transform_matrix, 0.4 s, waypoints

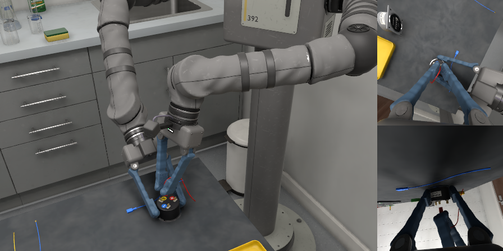R 690 15 21, 40 71 -57, -87 49 0, 50. L 693 15 78, 33 -11 -94, -28 -96 1, 3. Camera 1185 401 647, -70 -45 -55, -53 85 -3
right matrix: -0.277 -0.874 0.400 0.690 -0.504 0.486 0.714 0.015 -0.818 -0.003 -0.575 0.021; gripper: 0.050
left matrix: 0.900 -0.284 0.329 0.693 -0.264 -0.959 -0.106 0.015 0.345 0.008 -0.938 0.078; gripper: 0.003

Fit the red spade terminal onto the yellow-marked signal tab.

right matrix: -0.291 -0.871 0.397 0.687 -0.506 0.492 0.709 0.015 -0.812 0.006 -0.583 0.005; gripper: 0.040
left matrix: 0.770 -0.574 0.279 0.698 -0.537 -0.819 -0.203 0.010 0.345 0.006 -0.939 0.077; gripper: 0.000
